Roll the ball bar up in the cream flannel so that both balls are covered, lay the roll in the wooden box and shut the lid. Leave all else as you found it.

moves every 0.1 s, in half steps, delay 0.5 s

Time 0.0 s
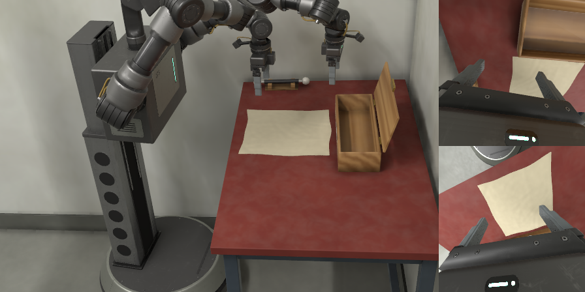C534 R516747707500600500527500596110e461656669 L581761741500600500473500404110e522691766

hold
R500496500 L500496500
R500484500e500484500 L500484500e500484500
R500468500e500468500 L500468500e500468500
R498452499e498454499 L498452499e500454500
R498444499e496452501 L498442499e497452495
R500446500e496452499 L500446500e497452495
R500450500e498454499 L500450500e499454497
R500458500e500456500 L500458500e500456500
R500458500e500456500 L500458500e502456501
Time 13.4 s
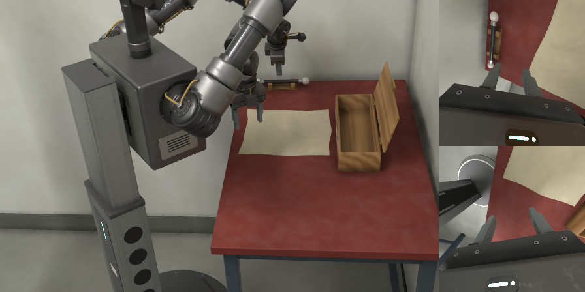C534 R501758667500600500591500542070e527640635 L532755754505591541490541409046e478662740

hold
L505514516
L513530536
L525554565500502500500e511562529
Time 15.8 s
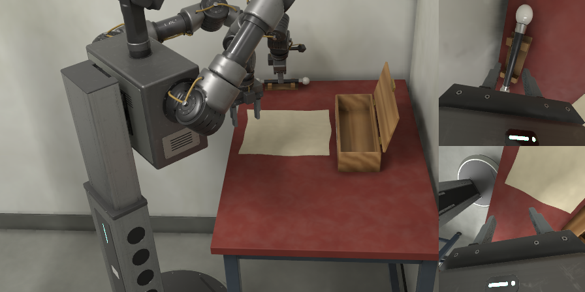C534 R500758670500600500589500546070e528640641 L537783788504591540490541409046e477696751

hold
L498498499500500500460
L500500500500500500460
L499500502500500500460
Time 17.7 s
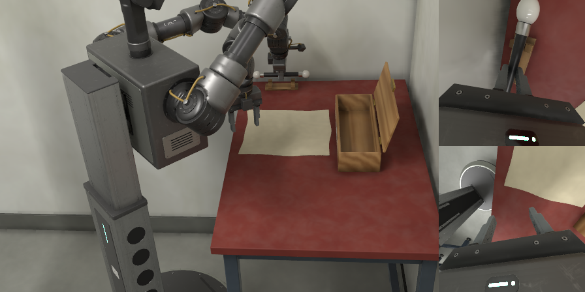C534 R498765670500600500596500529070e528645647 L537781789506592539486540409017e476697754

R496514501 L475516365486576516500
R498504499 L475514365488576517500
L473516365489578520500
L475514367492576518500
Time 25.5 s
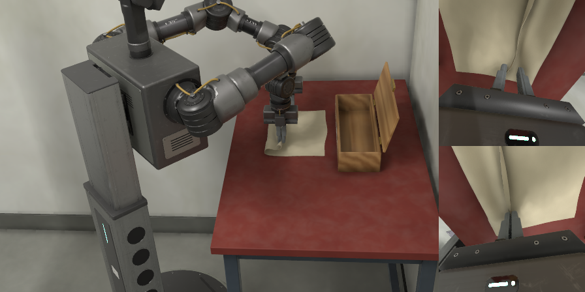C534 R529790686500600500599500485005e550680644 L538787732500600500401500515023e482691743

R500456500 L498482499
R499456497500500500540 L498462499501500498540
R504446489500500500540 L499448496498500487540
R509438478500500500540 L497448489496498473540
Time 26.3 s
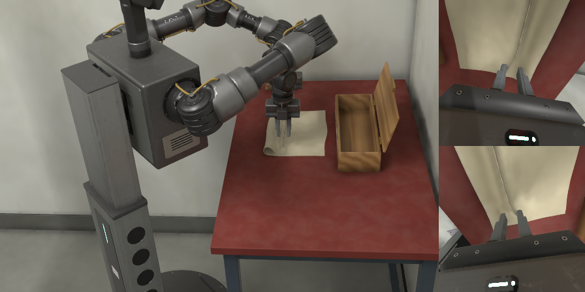C534 R531783686500600500599500485022e551675641 L538782732501600500401501515026e481688743

R542456404e524486384 L494488460490492421500
R540458410e519494386 L493486464494492424500
R529468432 L492490474497492440500e448612550
R519478456 L493492483498494455500e447618539
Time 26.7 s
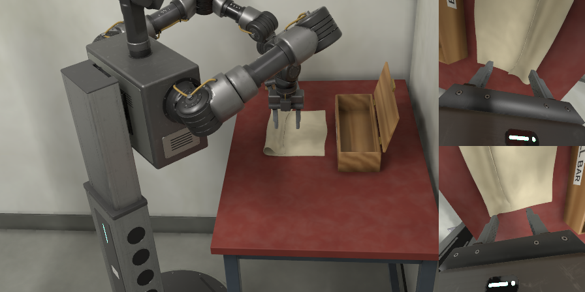C534 R533772680500600501599500485059e552666630 L537775730523597498403523512076e470683759

R512486470 L494494487499496464500e448622525
R513488475 L496496488499496466500e447628514
R513486475 L496494486499496466500e451636496
R510490476 L494496485501496465500e457646477
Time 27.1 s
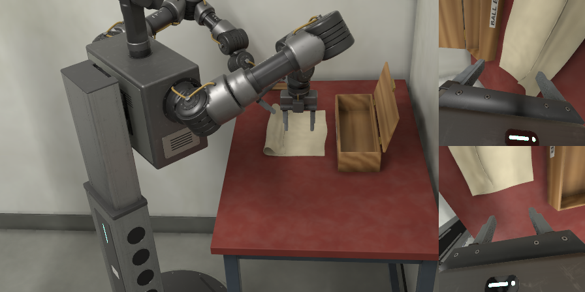C534 R542762659500600501599500485069e557661607 L537772721573568495432573504110e457696775

R507492479 L494494487502496463500e461648460
R507494485 L493494489503496461500e463640448
R506494487e503508484 L495492490503494461500e463626441
R504496493e504510489 L494492487503494461500
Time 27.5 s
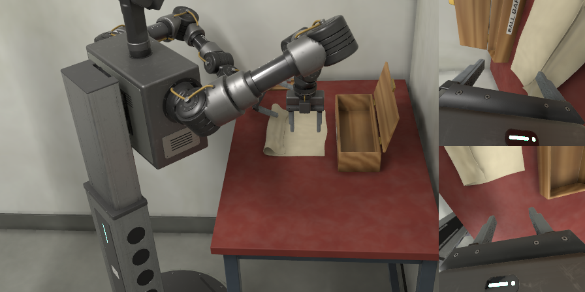C534 R546758652500600501599500485069e556660598 L535770718589545498455589500110e447719780

R501498496 L492492487504494463500
L495496490504496474500
L497498495
R498500499 L501498498501500496500
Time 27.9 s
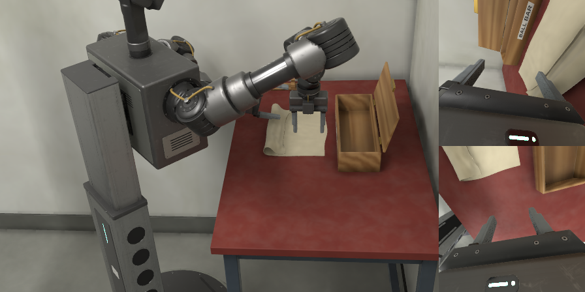C534 R547756647500600501599500485069e556659593 L534769715597524500476597499110e439745775

L501500498
hold
L501508498
L503520499500498500500
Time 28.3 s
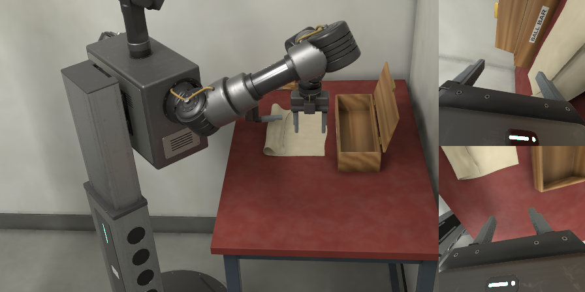C534 R548756646500600501599500485069e557660591 L532768713600502504498600500110e434761765

L503528499
L503524499
L511514497
L531506496
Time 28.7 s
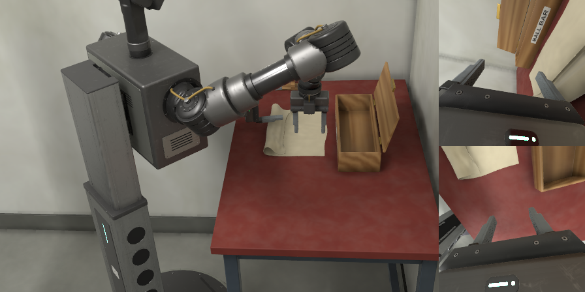C534 R548756646500600500599500485069e557660591 L532767713600500504500600500110e435762765

L551506492500500500500
L569506489e549488478
L576506487e554484476
R501500503 L577506490e551484473
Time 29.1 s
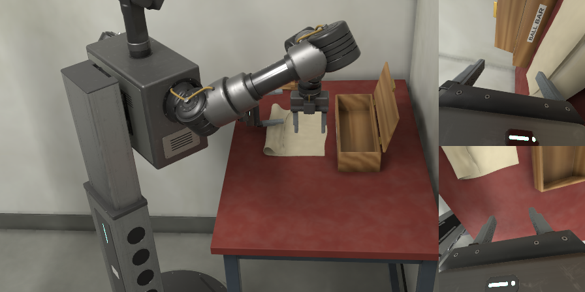C534 R548756646500600500599500485069e557660591 L533772713600500505500600500109e434764763

L577506492e547486472
L575506491e546488469
L572506492
R502500501 L568506493
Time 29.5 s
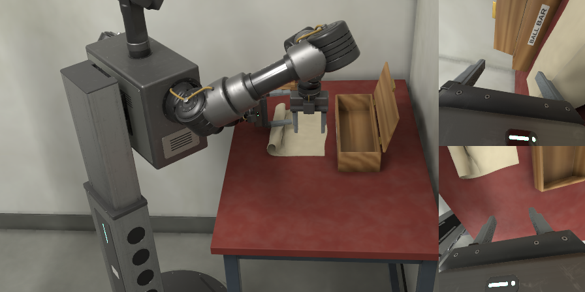C534 R548756646500600500599500485069e557660591 L541772711600499505501600500108e440763760

L554500495
L533488496
L509478499
L487472502
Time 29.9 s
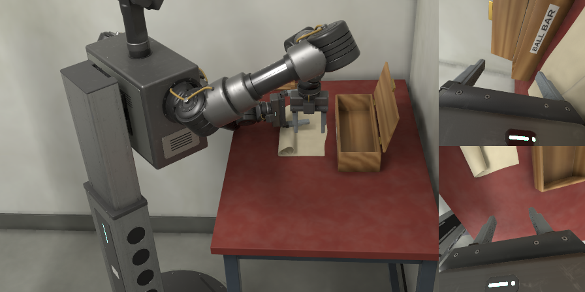C534 R548756646500600500599500485069e557660591 L557772709600500505500600500108e450759755

L462476506
L440488509e471502530
L434500508e466508527
R500500500 L445504507e470510520
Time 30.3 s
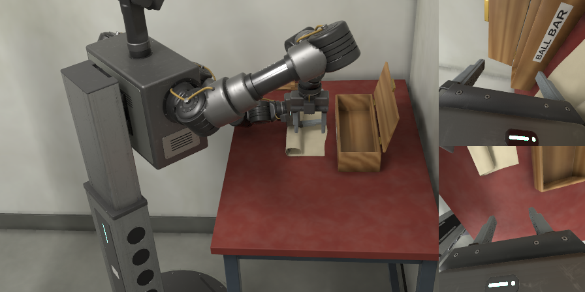C534 R548756646500600500599500485069e557660591 L567771708600500505500600500110e456757750

L465502505e479508512
R501500498 L483502501
L496500501
hold
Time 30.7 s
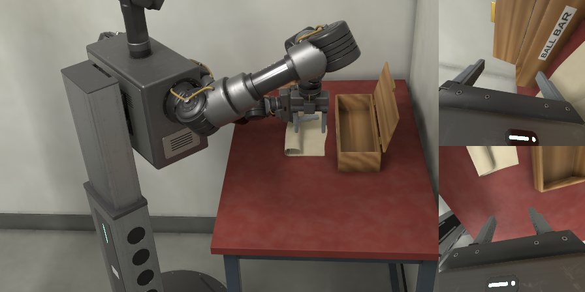C534 R548756646500600500599500485069e557660591 L561767709600500505500600500110e453757755

hold
R499500502 L494512504500502500500
L490522505500504500500
L491526503
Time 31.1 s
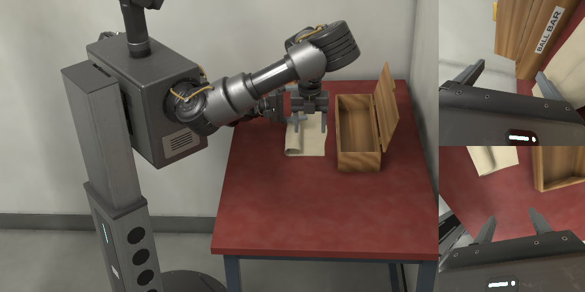C534 R548756646500600500599500485069e557660591 L553768710600500505500600500110e449758758

L498520499
L514512496
L527506494
L540506492
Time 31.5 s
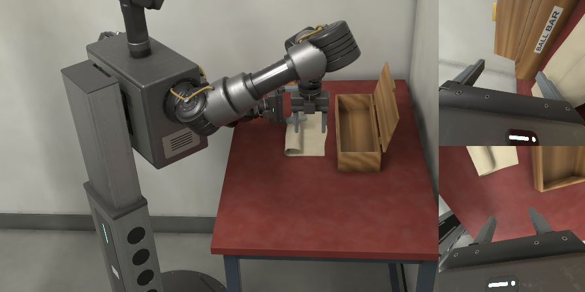C534 R548756646500600500599500485069e557660591 L552769710600500504500600500110e448758758

L549506491
L554506491e535488476
L551504492
L551504492
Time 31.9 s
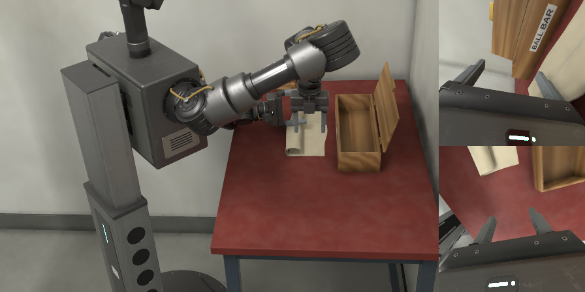C534 R548756646500600500599500485069e557660591 L553772710600499503501600500108e447760758

L551506492
L549506493
L543504491
L532496494
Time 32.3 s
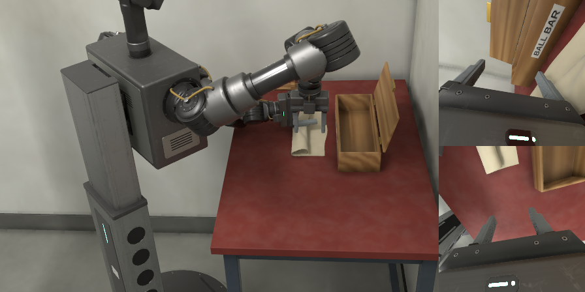C534 R548756646500600500599500485069e557660591 L563772709600499503501600500108e452758754

L520484498
L508472501
L502466501
L498476499
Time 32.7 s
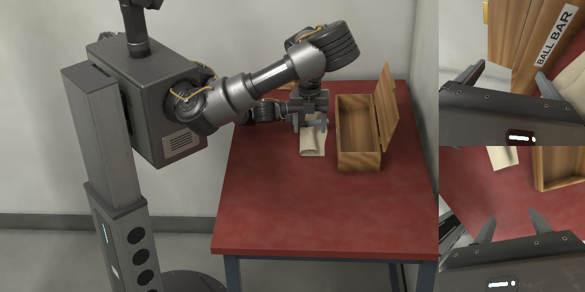C534 R548756646500600500599500485069e557660591 L572772707600500503500600500108e458756748

hold
hold
hold
hold
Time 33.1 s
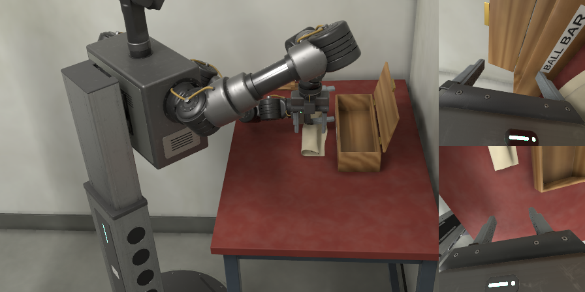C534 R548756646500600500599500485069e557660591 L576768706600500503500600500110e461755747

hold
R501508522 L495498522
R504520546 L489496547e483486539
R509534581 L480492584e468478563
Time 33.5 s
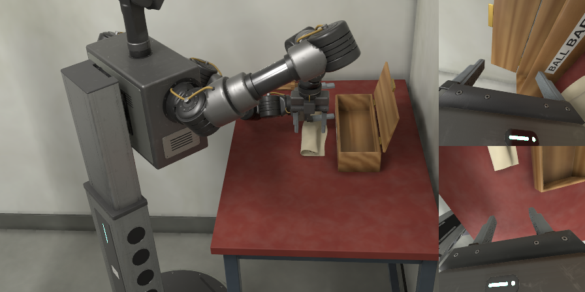C534 R548756646500600500599500485069e557660591 L576766706600500503500600500110e461753748

R513546608 L474492609e453472577
R513552625 L468490626e443470582
R514554629501502498500 L467488632e437468580
R514556629501502498500 L467486632e437466574
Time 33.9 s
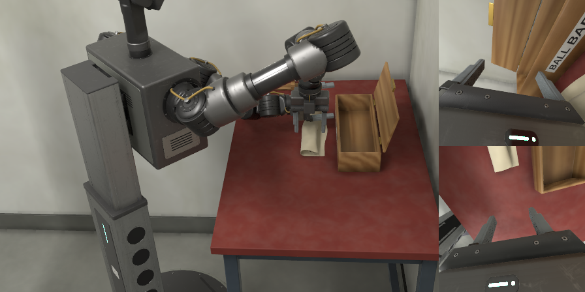C534 R548757649500600501599500485069e557660592 L575766709600500504500600500110e461753749

R516556630 L467486632e437464568
R515554625500502500500 L467490626e441466556
R513550618 L469490618e446470547
R511540594 L475492593e460476533
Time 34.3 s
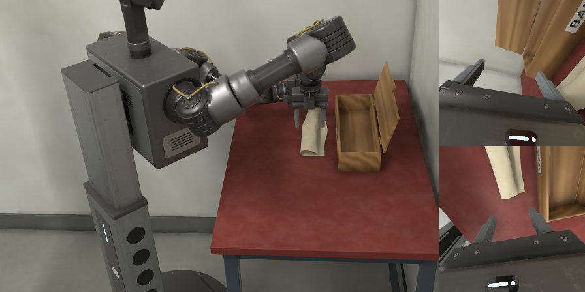C534 R551766670499600500599500485069e558666613 L570764730600500504500600500110e453748763

R508528566 L483494564
R506512532 L492494531
hold
hold
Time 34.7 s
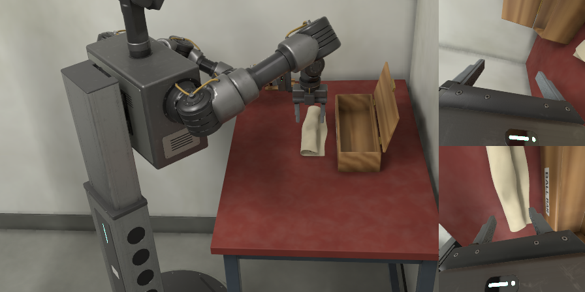C534 R554777695499600499599501483069e553676638 L563762756600500503500600500110e440741776

hold
hold
R499514502501504498500
R499530502501508498500
